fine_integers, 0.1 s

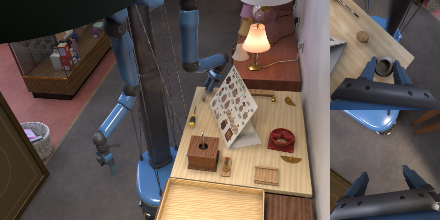R 132 -449 726, 0 0 -100, 98 22 0, 94. L 0 376 838, -11 -49 -87, -98 22 -1, 47. Base. Camera 1471 -738 2111, -70 37 -61, 53 84 -10
13158,-44896,72602,19596,24522,-33,9400,-29,37628,83824,16844,-21115,4553,4710,0,0,0

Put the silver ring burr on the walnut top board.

13169,-44896,72606,19596,24523,-36,9400,-101,38406,84437,16882,-21120,4420,3713,-3,15,0
